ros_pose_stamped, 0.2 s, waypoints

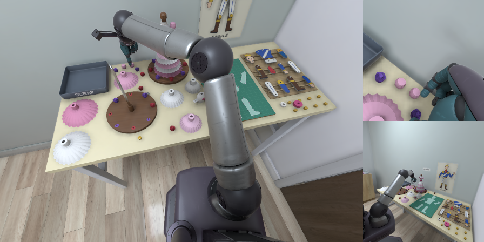R 628 430 81, -3 7 -100, 93 37 -1, 22, tips 15 21 124, 15 73 125, 6 44 74, -10 40 66, -21 39 59. Base. Camera 10 157 546, 52 2 -86, 3 -100 0
pose: {position: {x: 0.6284, y: 0.4302, z: 0.0812}, orientation: {x: -0.561, y: -0.827, z: -0.020, w: 0.035}}
gripper: {position: 0.0218}
thumb: {thumb_x: 0.0152, thumb_y: 0.0213, thumb_z: 0.1243}
index: {index_x: 0.0152, index_y: 0.0727, index_z: 0.1252}
middle: {middle_x: 0.0063, middle_y: 0.0435, middle_z: 0.0740}
ring: {ring_x: -0.0097, ring_y: 0.0400, ring_z: 0.0658}
little: {little_x: -0.0214, little_y: 0.0391, little_z: 0.0594}
base: {forward: 0.0000, left: 0.0000, turn_left: 0.000}

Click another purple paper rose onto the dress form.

pose: {position: {x: 0.6469, y: 0.4128, z: 0.0530}, orientation: {x: -0.532, y: -0.846, z: -0.025, w: 0.041}}
gripper: {position: 0.0216}
thumb: {thumb_x: 0.0153, thumb_y: 0.0222, thumb_z: 0.1242}
index: {index_x: 0.0155, index_y: 0.0720, index_z: 0.1257}
middle: {middle_x: 0.0062, middle_y: 0.0437, middle_z: 0.0737}
ring: {ring_x: -0.0099, ring_y: 0.0401, ring_z: 0.0656}
little: {little_x: -0.0209, little_y: 0.0391, little_z: 0.0589}
base: {forward: -0.0001, left: 0.0001, turn_left: 0.000}
